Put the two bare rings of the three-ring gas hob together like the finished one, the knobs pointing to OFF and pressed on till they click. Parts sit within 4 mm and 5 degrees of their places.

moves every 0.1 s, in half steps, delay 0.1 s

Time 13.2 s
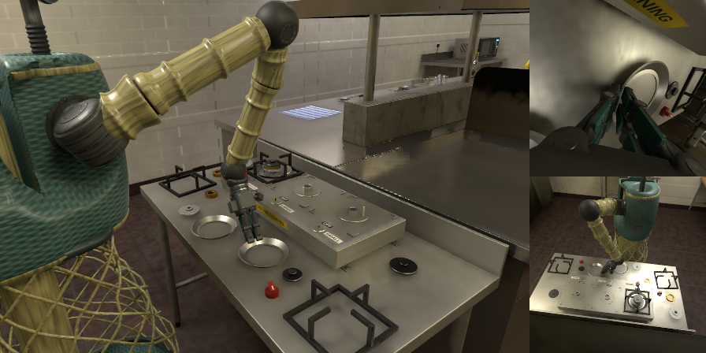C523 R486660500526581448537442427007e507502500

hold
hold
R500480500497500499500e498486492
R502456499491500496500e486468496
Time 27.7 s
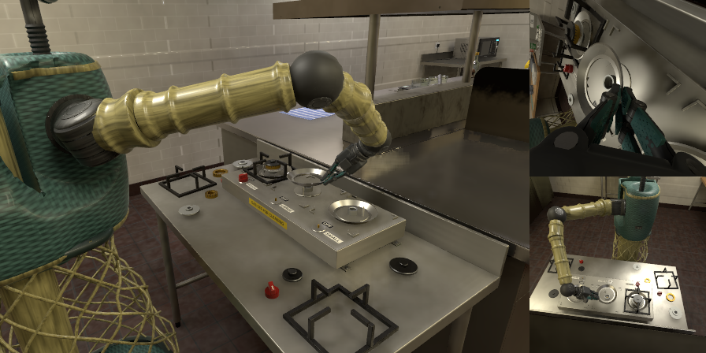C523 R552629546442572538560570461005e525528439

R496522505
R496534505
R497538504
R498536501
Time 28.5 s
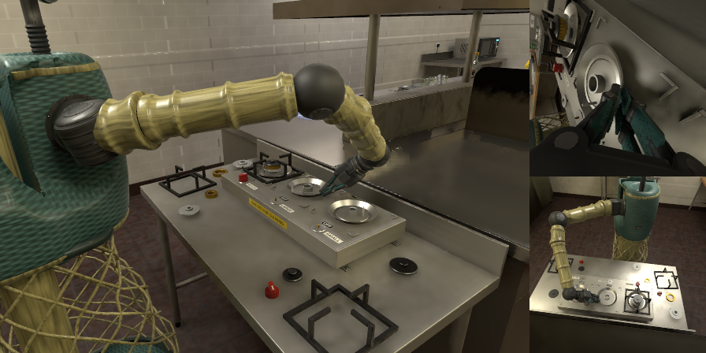C523 R552641547441571539559571462005e527534442

R498504501
hold
hold
R498502501500500500510
R498502501500500500506
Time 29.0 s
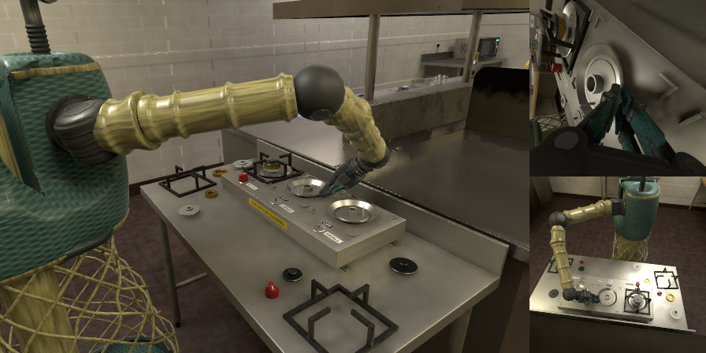C523 R552642547441570539559571462005e527535443

hold
hold
R501502497500500500505
R506498494
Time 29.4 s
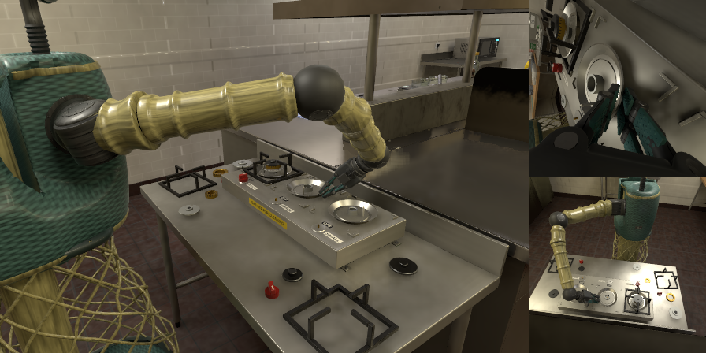C523 R552642547441570539559571462011e527535443

R515488490500500500507
R520480487
R515468490e497490486
R504456498e495484482
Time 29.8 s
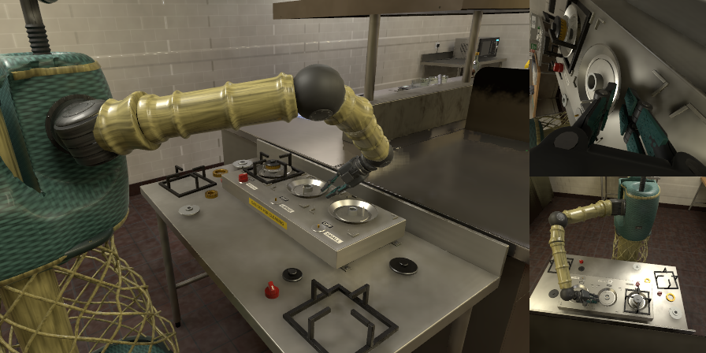C523 R555640545440570539559571462019e527535441

R491436512498500496507
R477416529497496495500
R463412552496494493507
R445428578492492490500
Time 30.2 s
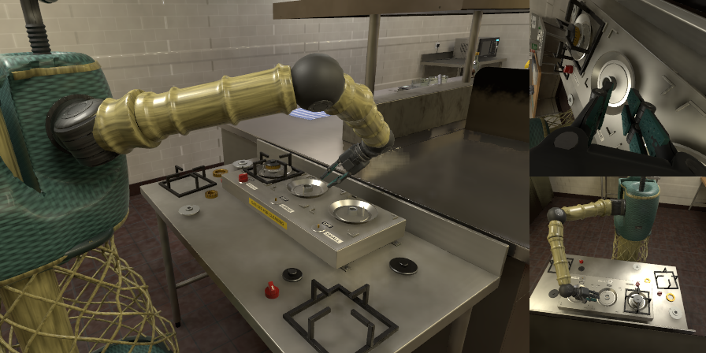C523 R554627547442572538561570462026e525527439

R430454598492490489507
R425476608492490486500e490458585
R425492608492490486507
R425496608492490486500
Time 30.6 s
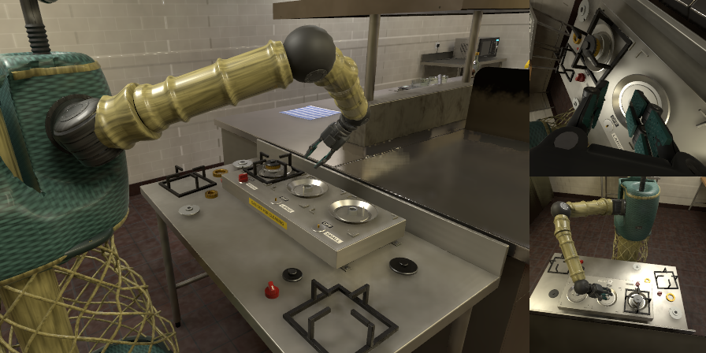C523 R540616566446578530569562463041e523515453

R425500608493488483506
R423500609492488482500
R423500609492488482507e463470616
R425498608492486482500
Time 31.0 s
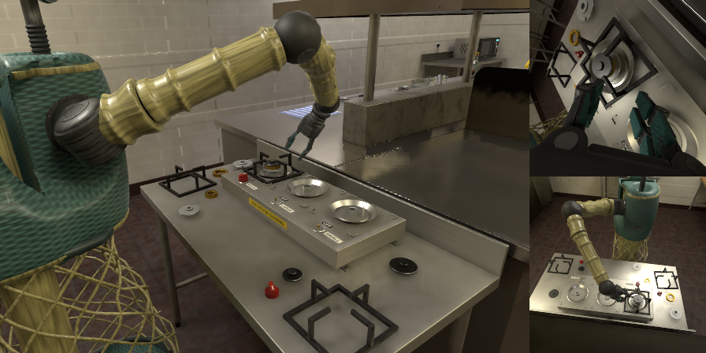C523 R524616589453586521579551466055e517507478

R426500607494486481507
R426500609494488481500
R423500609494488481507
R423498609496486480500e430490614
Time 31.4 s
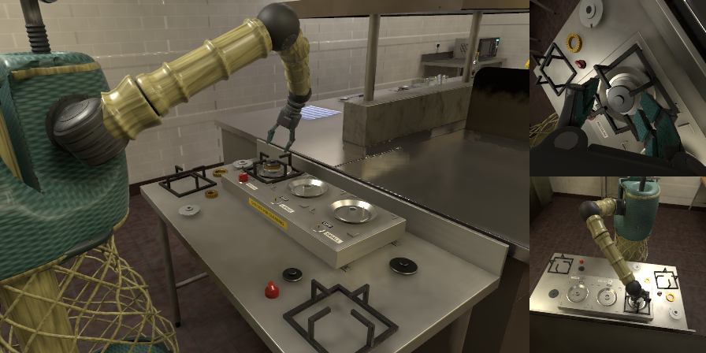C523 R508616612464592512588538472069e506502504

R425498608496486480507e426498609
R426500607496488480500e420502608
R425500608498488480507
R424500610498488480500
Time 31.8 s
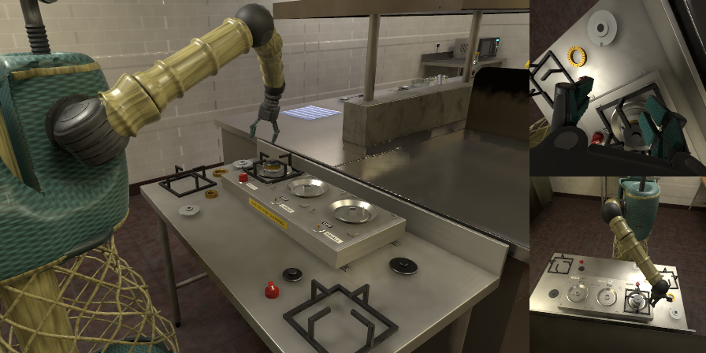C523 R492616636477597504595524479084e490502529

R425508608498490483507
R427522604498490483500
R436548595500490484507
R444578581501490486500e432582581
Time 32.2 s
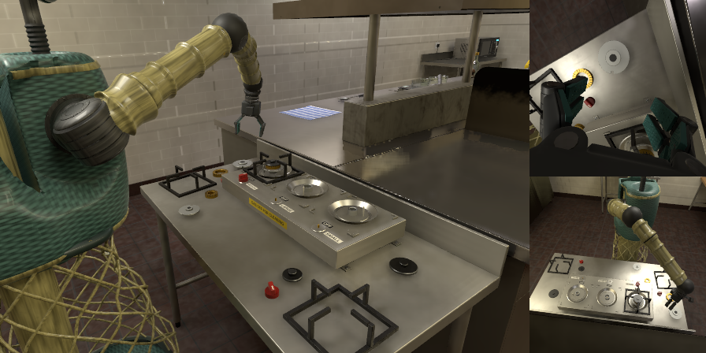C523 R476618659489599500599511487098e470508551

R462596560500492488506e452588558
R480600534501494490500
R494582515502496492500
R499558503
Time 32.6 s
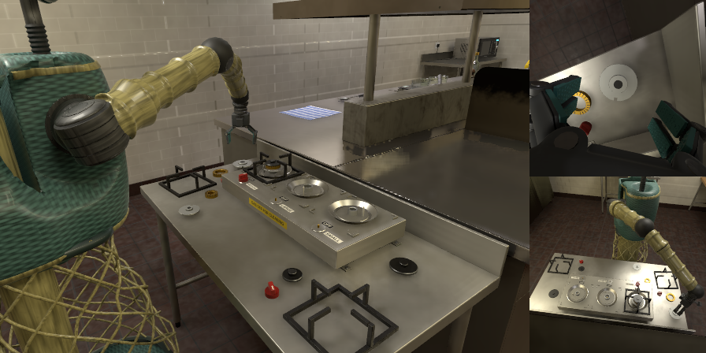C523 R467636672498600499600502494111e458525565

R504530498
hold
R504502498
hold
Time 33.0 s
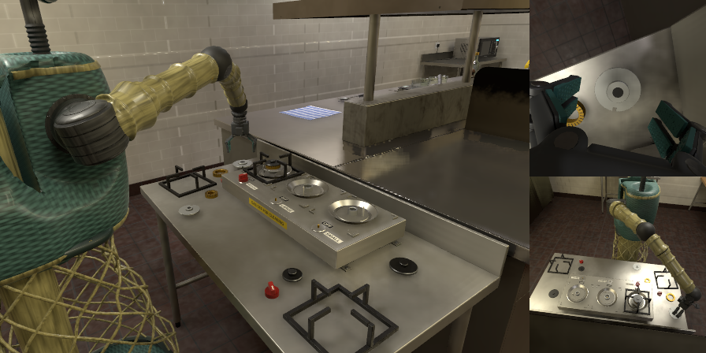C523 R467645673500600500600500494112e457530567

hold
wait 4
R502500499
hold
hold
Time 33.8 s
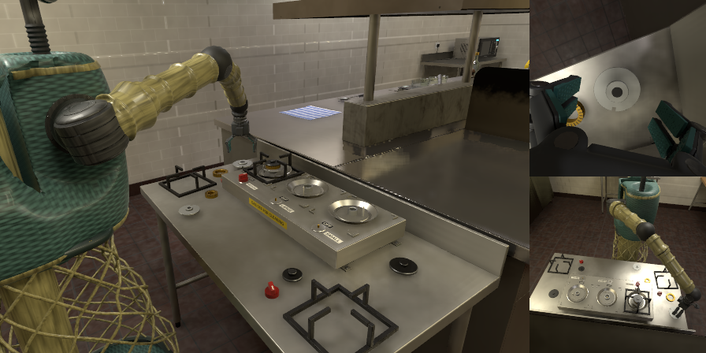C523 R467645673500600500600500494112e457530567

hold
R499526498
R498552496
R496572497
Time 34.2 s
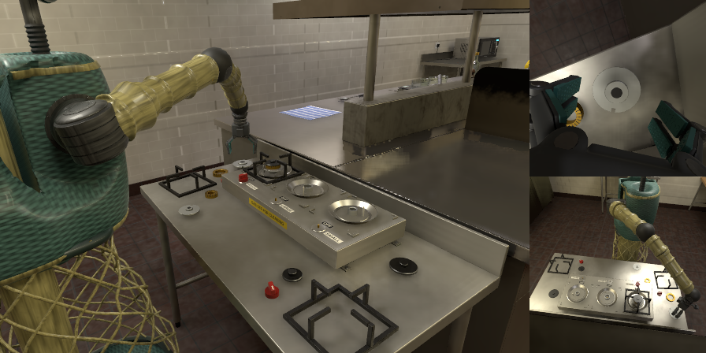C523 R467648672500600500600500494112e457531567

R498574501
R500558500
R502534499
R500514500
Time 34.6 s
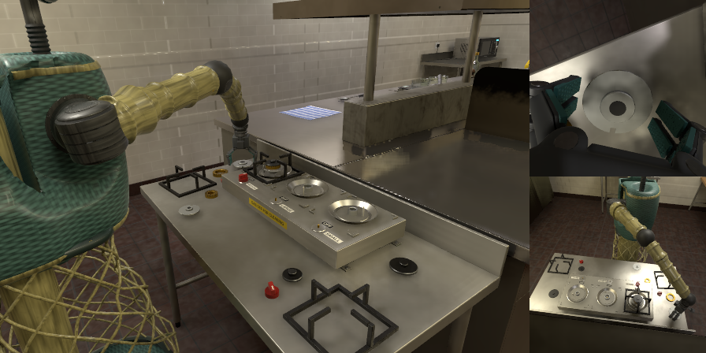C523 R467662672500600500600500494112e457542569

hold
hold
R499498498500500500476
hold
hold
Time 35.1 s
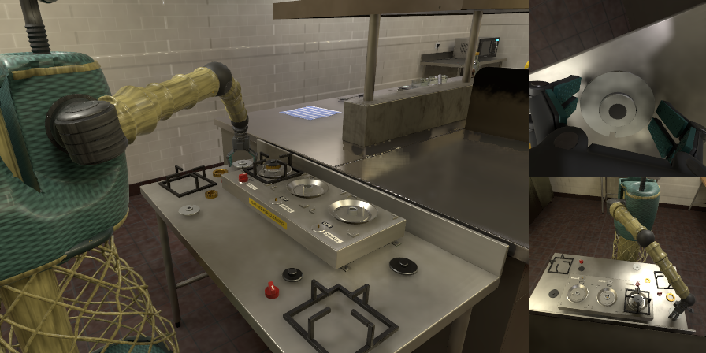C523 R467663672500600500600500494111e457543569

hold
hold
hold
R501480502
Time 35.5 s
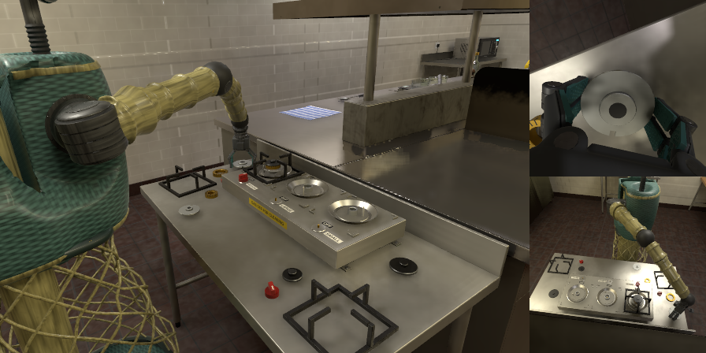C523 R467663672500600500600500494097e457543569

R501456502e506472494
R500422500500502500500e508446489
R500400496500504500500e506428485
R508382489500508500500e508412477
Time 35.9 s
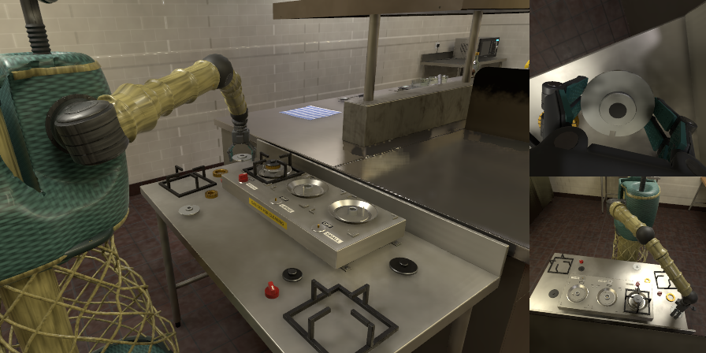C523 R467651672500600500600500493097e457537568

R513380474498510501500e514404467
R530390451498510501500
R543408429498510501500
R554436407498512501500
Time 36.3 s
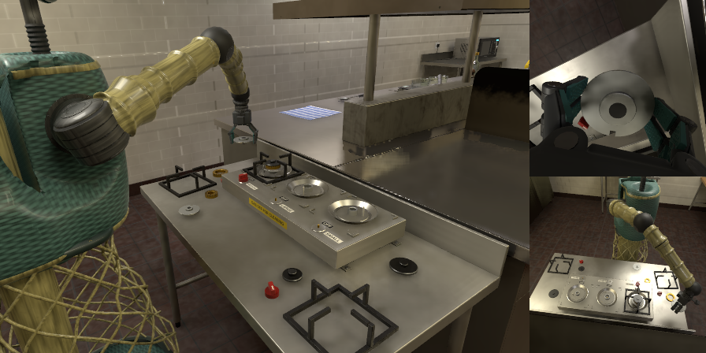C523 R472628665501600500599500487097e460516561

R563462395498514501500
R567484390498514501500e553436423
R568496387498514501500
R567500385498514501500
